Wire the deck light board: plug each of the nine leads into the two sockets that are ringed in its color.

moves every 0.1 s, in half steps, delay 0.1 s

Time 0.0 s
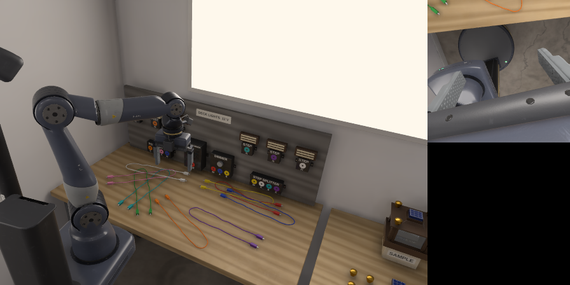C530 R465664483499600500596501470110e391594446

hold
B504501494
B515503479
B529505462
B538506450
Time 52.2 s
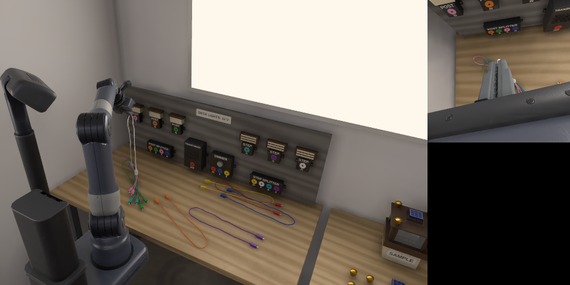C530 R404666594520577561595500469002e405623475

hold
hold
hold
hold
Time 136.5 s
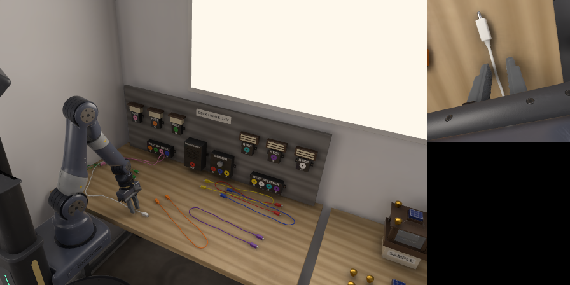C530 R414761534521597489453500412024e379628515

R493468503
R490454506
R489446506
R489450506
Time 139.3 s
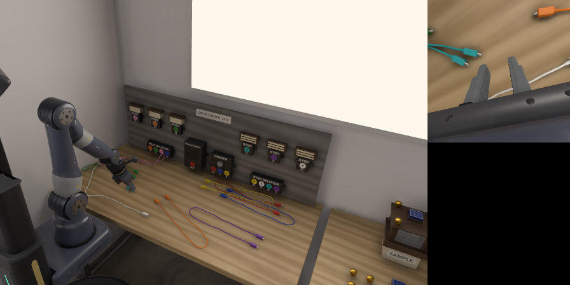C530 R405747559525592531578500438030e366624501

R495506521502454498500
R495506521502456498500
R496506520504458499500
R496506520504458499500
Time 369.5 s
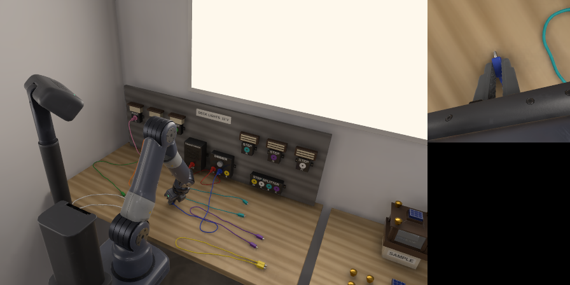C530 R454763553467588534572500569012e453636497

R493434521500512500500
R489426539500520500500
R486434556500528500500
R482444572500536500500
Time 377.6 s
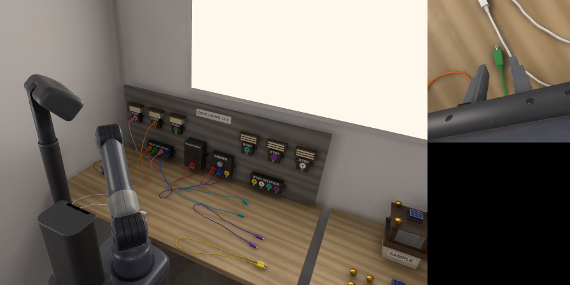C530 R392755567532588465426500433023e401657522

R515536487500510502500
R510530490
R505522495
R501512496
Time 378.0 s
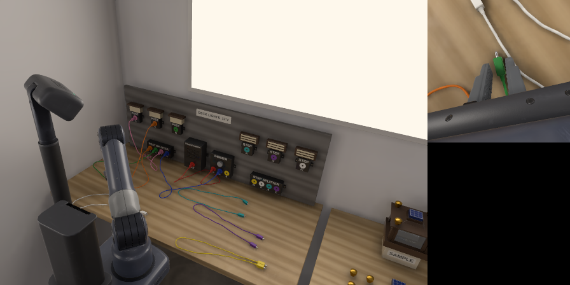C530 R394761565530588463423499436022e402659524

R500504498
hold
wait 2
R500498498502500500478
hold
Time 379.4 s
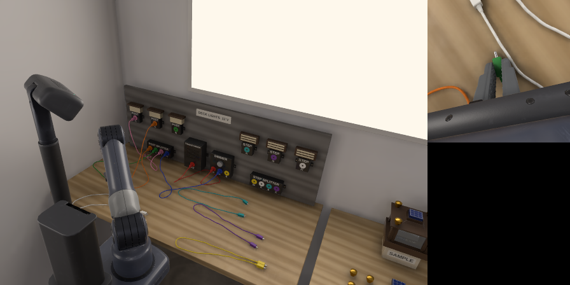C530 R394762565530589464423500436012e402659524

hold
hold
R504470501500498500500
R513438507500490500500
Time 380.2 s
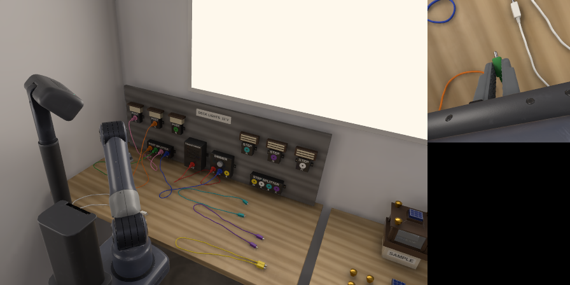C530 R405742574540589476450500414012e407651518

R583424568500424498500
R583424568500424498500
R583422568500422498500
R579424567500424498500
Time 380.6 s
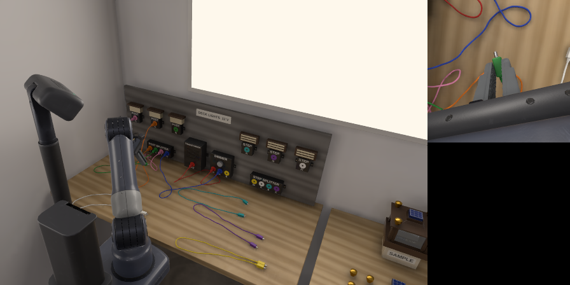C530 R423726589547588502505500400012e415643512

R577424568502422500500
R577424568502422500500
R577422566500422498500
R574426564500426498500
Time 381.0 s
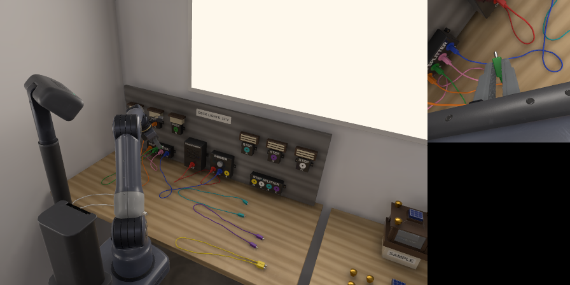C530 R440710605537589528559500419012e425638507

R570432565500432498500
R564442561500440498500
R550466554500462498500
R535486545502482498500
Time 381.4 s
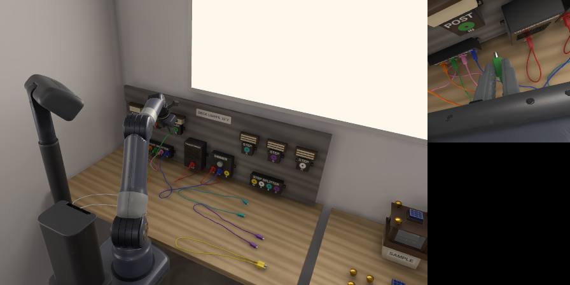C530 R453698618523588540587500450012e433641511

R515498524
R505498505500498500500
hold
hold
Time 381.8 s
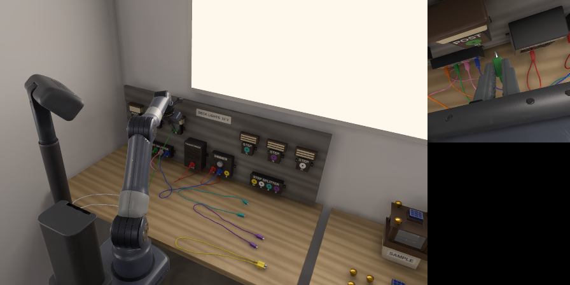C530 R455698622522588541588500453012e434643514

hold
hold
hold
R500496498
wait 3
R486514507
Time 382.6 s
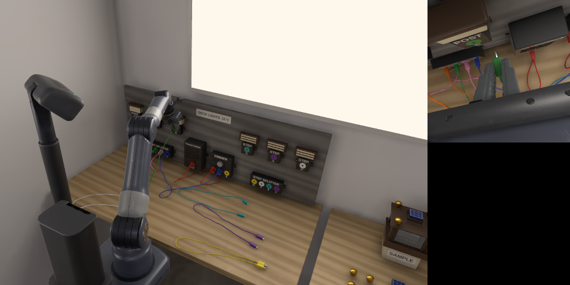C530 R455698622522588541588500453012e434643514

R474530517
R470538526
R475534531
R489524530
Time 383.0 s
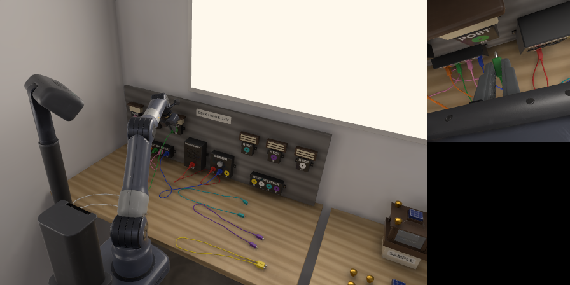C530 R450704627522588541588500453012e432648519

R500512527
R506504520502500500500
R509500516
R511496515
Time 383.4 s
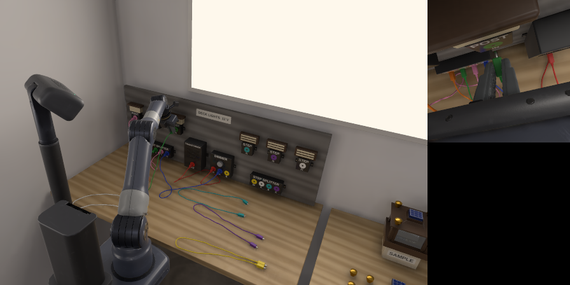C530 R450707633522588542588500453012e433654524

R513496517
R514498520
R516500522
R514500520
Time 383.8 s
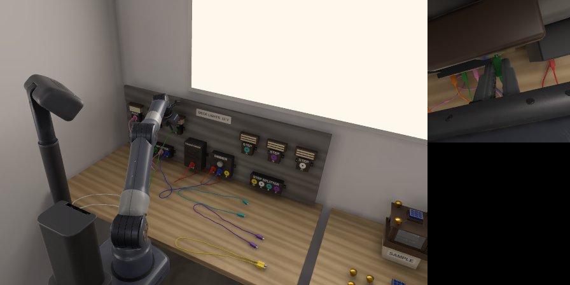C530 R451707635522589540588500453012e434659529

hold
hold
hold
R503498503
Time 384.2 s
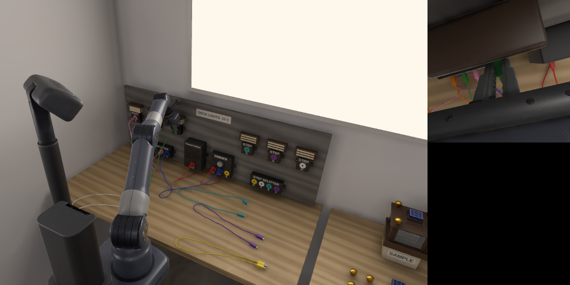C530 R451707636521589540588500453012e434659529

R499498496
R497496493
hold
R499496494
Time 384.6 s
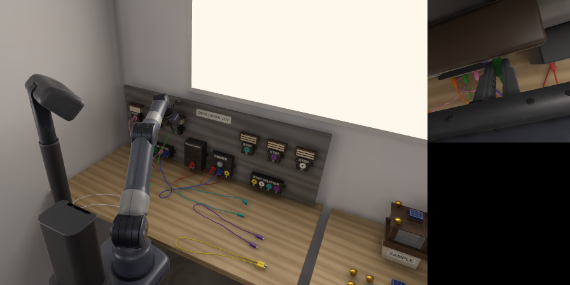C530 R451707636522588542588500453012e433656527

hold
R499496494500500500510
R499496494500500500509
hold
hold
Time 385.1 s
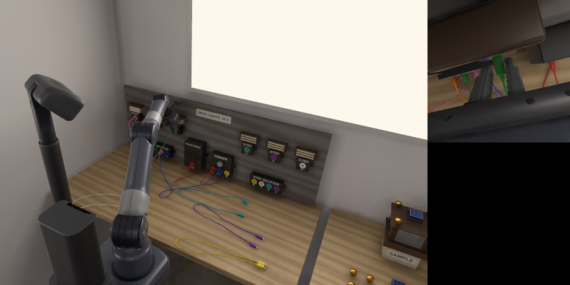C530 R451706635522588542588500453021e433656526

R499496496500502500507
R492472480
R480448459500500500508
R464444431
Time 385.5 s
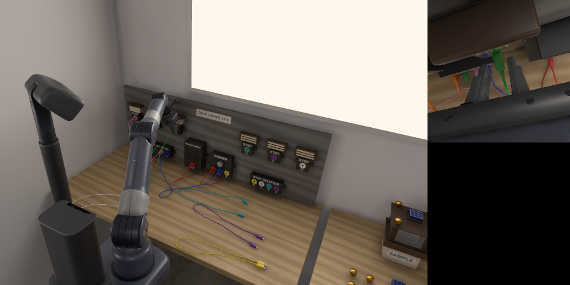C530 R449701631522588542588500452030e432651522

R453462406
R471492391500510500500
R502520390500524502500
R552544411498538502500
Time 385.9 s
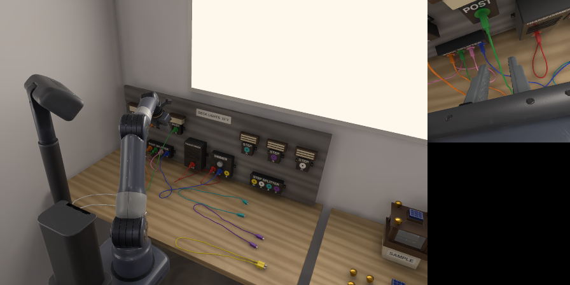C530 R443699609526588540584500445030e429636503

R595554433498550502500
R613558445500556502500
R614556447500556500500
R614556445498556500500
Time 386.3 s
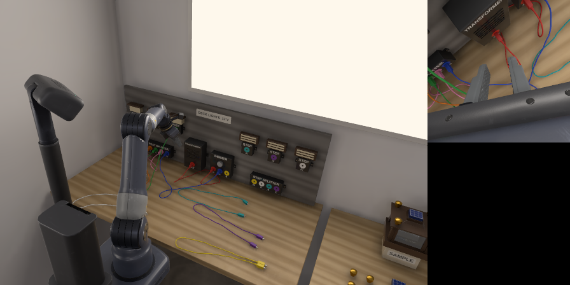C530 R466711596539588527556501417030e434635501

R613556445498556500500
R611556445500556500500
R613558445500558500503
R613556445500558500500
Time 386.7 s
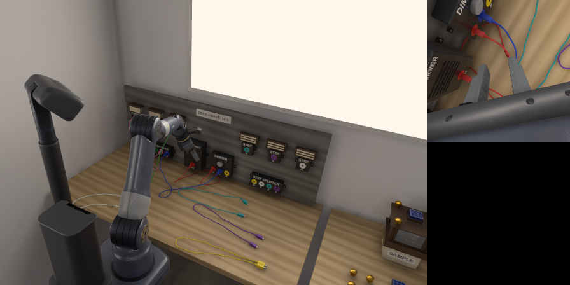C530 R490724585546589507515500401031e443639506

R608554446500556500500
R609556444500556500500
R609556444500556498500
R607556444500556498500
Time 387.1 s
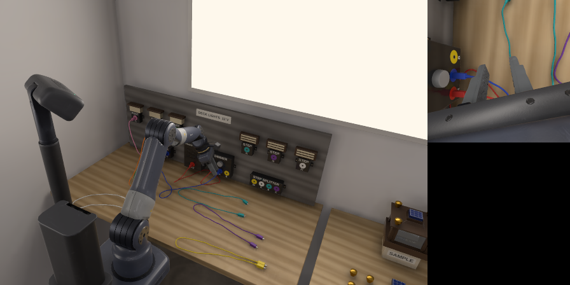C530 R514736573545588487473500404033e455647512

R605556443500556500500
R600554448500552500500
R595550451500550500500
R574538461500540500500
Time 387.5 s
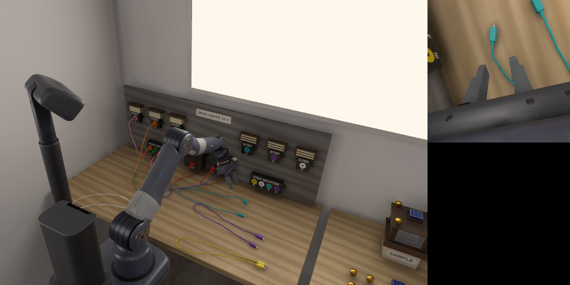C530 R536749562536588470437500423033e471661517

R552526470500528498500
R526514483500514498500
hold
hold
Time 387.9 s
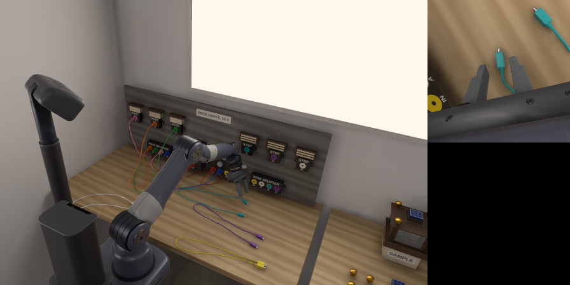C530 R543753558532588466427500432033e477666517

hold
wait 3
R498498500
hold
hold
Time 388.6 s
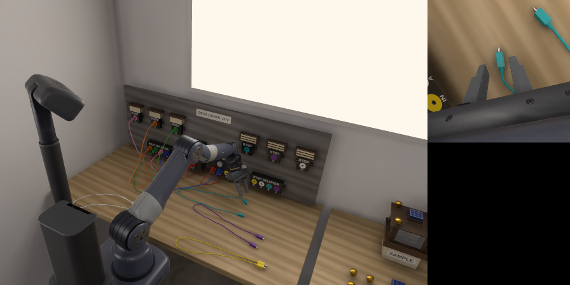C530 R543752558532588466427500431033e477666518

R500498500
hold
R501508496500500500496
R506522491
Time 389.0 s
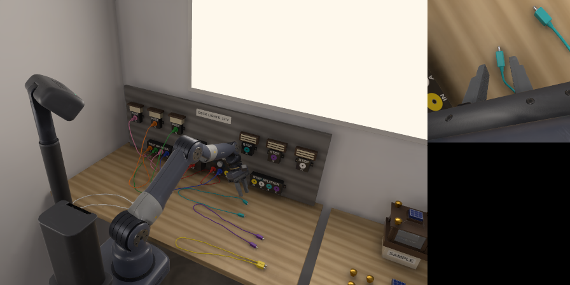C530 R543753558532588466427500431032e477667518

R509534488500502500494
R509540488
R506538489
R503528495
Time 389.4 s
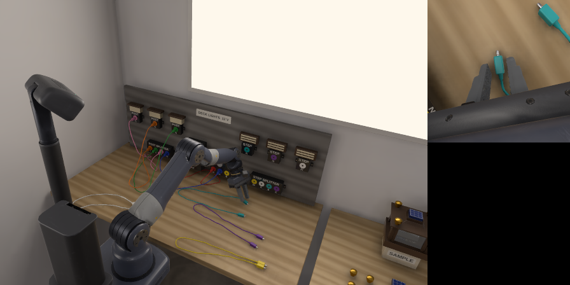C530 R545761556532588465427500432026e479670518

R501518496
hold
hold
R500504498500500500474
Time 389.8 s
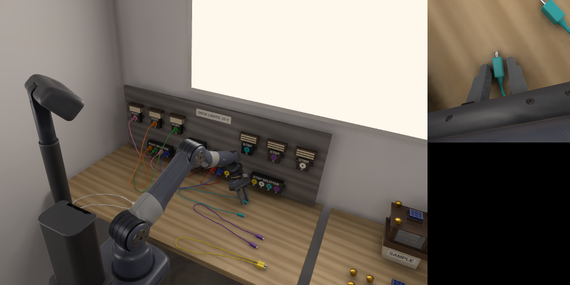C530 R545763556532588465427500432026e480671519

hold
hold
hold
hold
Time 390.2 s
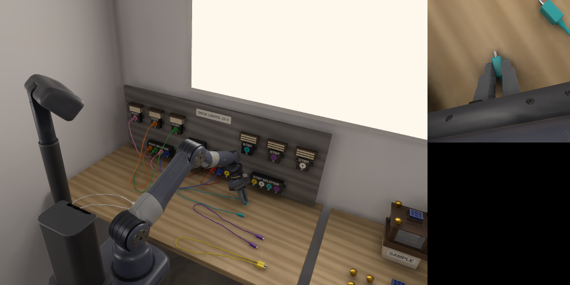C530 R545763556532588465426499432012e480671519

hold
R502492498
R502474498502498500500
R509452498502486500500
R518442494500470500500
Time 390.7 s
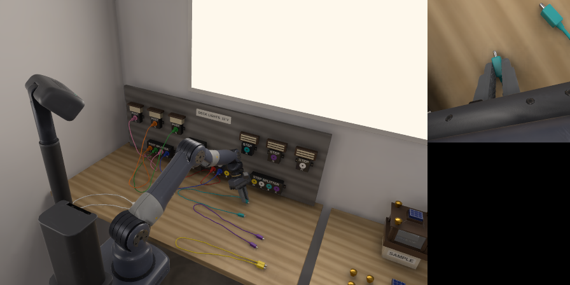C530 R546758556533589467430500429012e479668517

R528444492500456498500
R533460491500448498500
R534472493500444500500
R534478493500444500500
